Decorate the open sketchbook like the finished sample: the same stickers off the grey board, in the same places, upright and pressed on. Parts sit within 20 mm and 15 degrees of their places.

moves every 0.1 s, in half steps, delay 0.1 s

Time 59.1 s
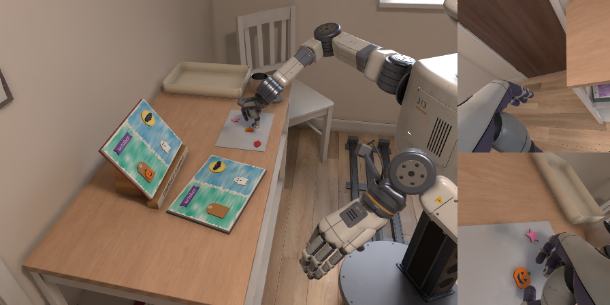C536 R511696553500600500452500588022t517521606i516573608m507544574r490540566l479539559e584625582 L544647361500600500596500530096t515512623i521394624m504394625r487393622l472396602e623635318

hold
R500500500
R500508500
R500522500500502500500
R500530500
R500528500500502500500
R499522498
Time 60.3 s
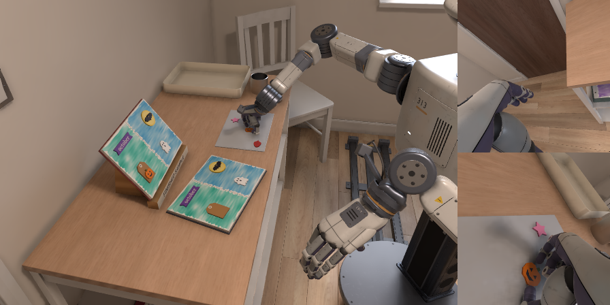C536 R511703553500600500454500589022t517521606i517573607m507544574r490540566l479539559e582625581 L544647361500600500596500530096t515512623i521394624m504394625r487393622l472396602e623635318

hold
Rt501505500i501496500
hold
Ri500496500
Rt500498500i500496501
Ri500496501
Rt500499500i500500501
Rt500503499i500499499m500500498r500501499l500500499
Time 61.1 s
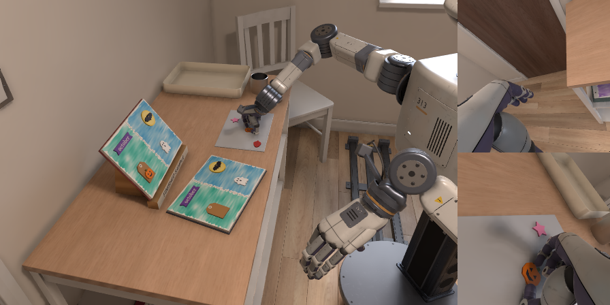C536 R511704553500600500454500589018t517522606i517566607m507544574r490540566l479539559e582625581 L544647361500600500596500530096t515512623i521394624m504394625r487393622l472396602e623635318

Ri500499499m500500497r500500497l501500497
R500500500t500504499i500497499m500500497
R500492500m500500497r500500497
R500484500i501495499m500500497r500500497l500500498
R500482500t500504499i501494498m500500497l500500498
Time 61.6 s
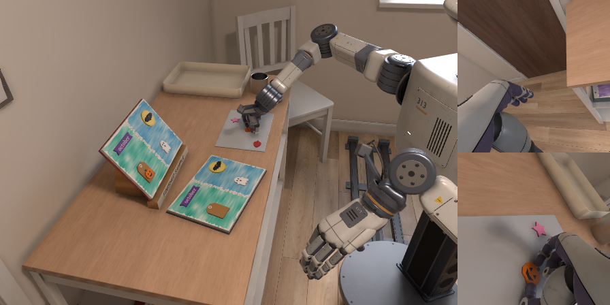C536 R511703552500600500453500588016t517525606i517568607m507544570r490540562l479539556e582625581 L544647361500600500596500530096t515512623i521394624m504394625r487393622l472396602e623635318

R500484500m500500497r500500497l501501498
R500490500m500500497r500501497l501501498
hold
Rm500500497r500501498l500500498
hold
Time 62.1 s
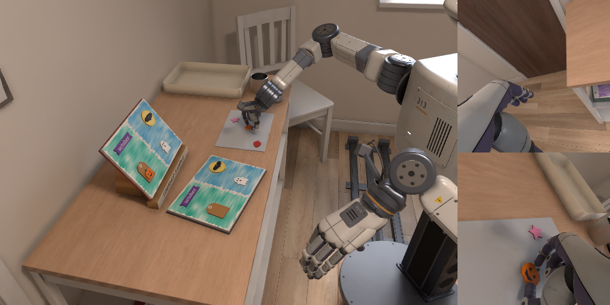C536 R511700553500600500454500589016t517525607i517567607m507544566r490541559l479540553e583625581 L544647361500600500596500530096t515512623i521394624m504394625r487393622l472396602e623635318

hold
R498492492500496500500m500501498r499501499l500501499
R494476481500492500500
R488464459500486500500
R485462437500480500500r500501499l500501499
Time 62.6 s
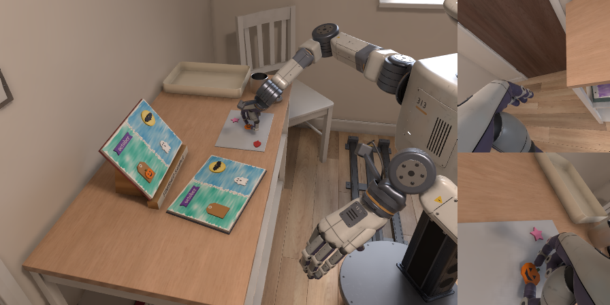C536 R510697550500600500450500587016t517525607i517567607m507545562r490542557l479541552e583625581 L544647361500600500596500530096t515512623i521394624m504394625r487393622l472396602e623635318

R480468417500472500500
R477472403500468500500e449480471 Le498500501
R475482395500464500500e442476462
R473490391500464500500
R476498392499464498500
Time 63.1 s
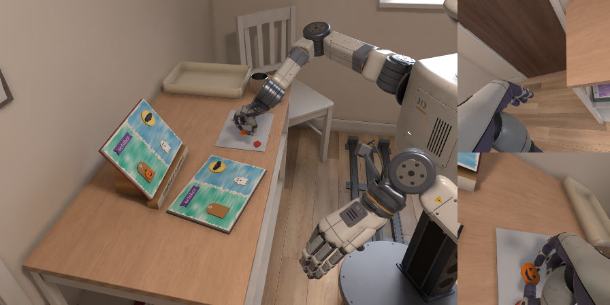C536 R505690527500600501429500571016t517525607i517567607m507545562r490542556l478542551e573621575 L544647361500600500596500530096t515512623i521394624m504394625r487393622l472396602e623635318

R474500393498464501500
R474502393498464501500
R475502395500464500500
R474498393500464500500e448486440
R474500393500462500500e451486438
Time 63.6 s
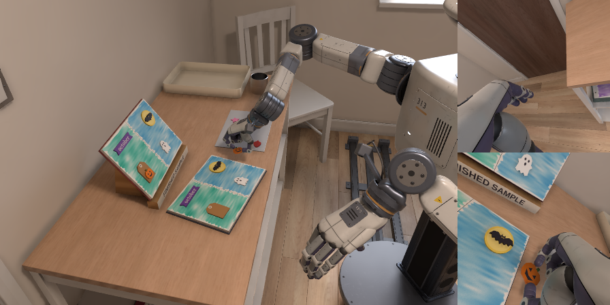C536 R498690500500600501411500546016t517525607i517567607m507545562r490542556l478542551e558618562 L544647361500600500596500530096t515512623i521394624m504394625r487393622l472396602e623635318

R474498393498464501500e454488434
R474500393498464501500
R474500393498464501500
R475500395500464500500
R475500395500464500500
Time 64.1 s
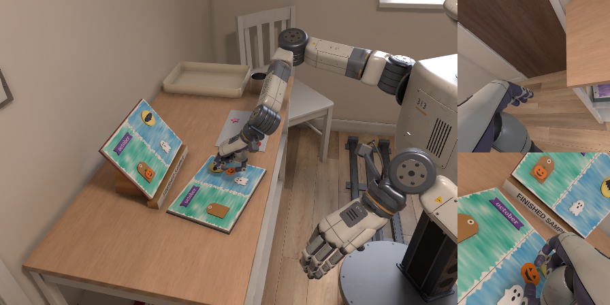C536 R492690473500600500401500515016t517525607i517567607m507545562r490542556l478542551e546616546 L544647361500600500596500530096t515512623i521394624m504394625r487393622l472396602e623636319

R476498392498462501500
R478504400498466501500
R479510411498470501500
R482518428500476500500
R487526448500482500500
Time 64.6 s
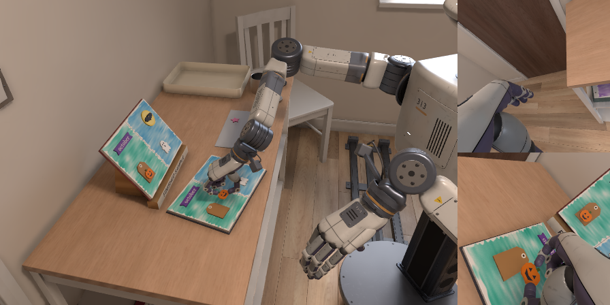C536 R486691448500600500401500486016t517525607i517567607m507545562r490542556l478542551e539617528 L544647361500600500596500530096t515512623i521394624m504394625r487393622l472396602e623636319

R491532468498488501500
R496532484498494501500
R499528494
R501520497
R500514500
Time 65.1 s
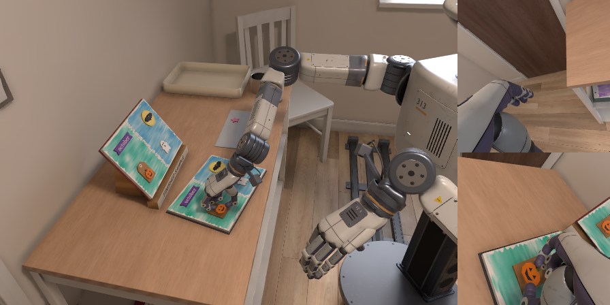C536 R484699442500600500402500478016t517525607i517567607m507545562r490542556l478542551e537622521 L544647361500600500596500530096t515512623i521394624m504394625r487393622l472396602e623636319

R498508501
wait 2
Rt499504498i501495499r500501500
Rt499502499i500498500
R498496501t500499500i500501500r500499500
R498492501t500497500i500503500r500499500
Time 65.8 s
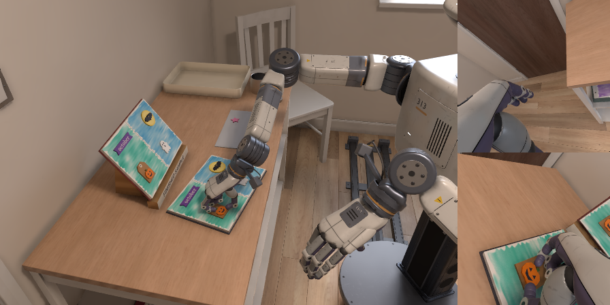C536 R484700442500600500402500479016t517525607i517567608m507545562r490543556l478542551e537623521 L544647361500600500596500530096t515512623i521394624m504394625r487393622l472396602e623636318

R503488501t500496500
R519490501t500498500i500503500m500499504r500499502l500499501
R531494503i499502500m500498507r500499506l501498505
R529502502m500499509r500499506l500499504
R516508500l500500504e500498500
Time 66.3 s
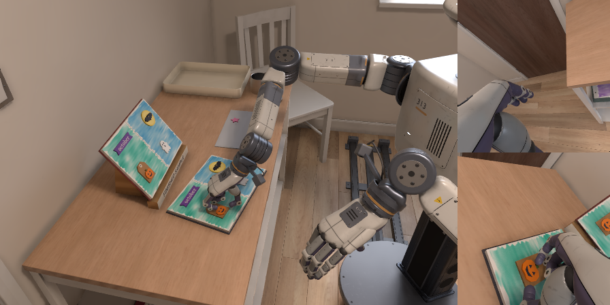C536 R487698442500600500402500479021t517522607i517571608m507544566r490541558l478541552e537622523 L544647361500600500596500530096t515512623i521394624m504394625r487393622l472396602e623636318

R506514499m500501505r500500502l500499504e499498494
R502514499r500500502l501499504e499500494
Rr500500502l501499503e500502500
R502504499r500500502
R502494499r500500502
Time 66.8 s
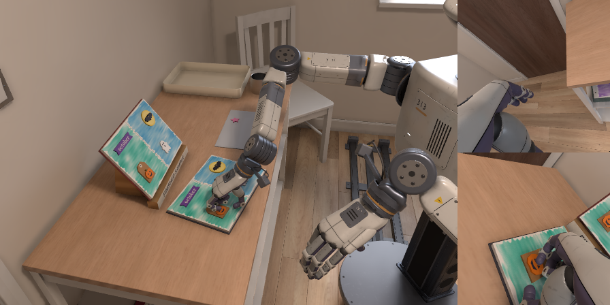C536 R489700442500600500402499479021t517522607i517571607m507544574r490541564l479539559e537621522 L544647361500600500596500530096t515512623i521394624m504394625r487393622l472396602e623636319

R502484499
R500484500
hold
hold
hold
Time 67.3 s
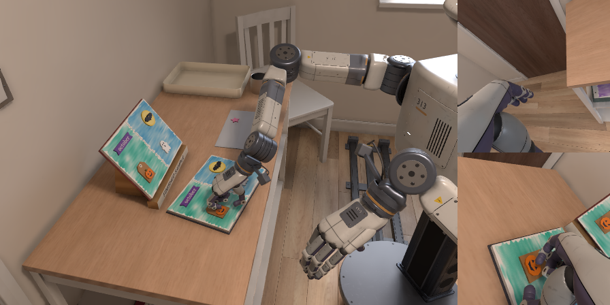C536 R490697442500600500402500478021t517522607i517572608m507544574r490541566l479539559e537620523 L544647361500600500596500530096t515512623i521394624m504394625r487393622l472396602e623636318

R500480500t498491504i498511506
R504456500t498486513i498520517
R512430500t498481516i499520516
R522416502t500486512
R531408503t501493505
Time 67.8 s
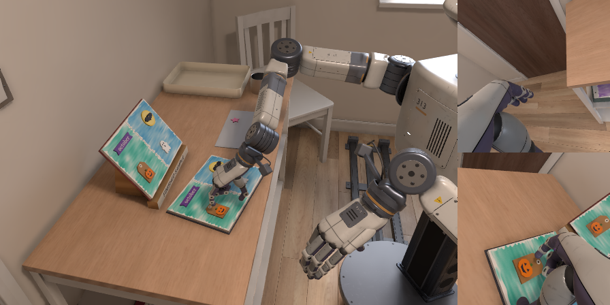C536 R490690442500600500402500479044t515508619i514591623m507544574r490541566l479539559e538616524 L544647361500600500596500530096t515512623i521394624m504394625r487393622l472396602e623636318

R541412504
R546422504t500499500
R546434504t499499500
R543448503
R539460503t499499500
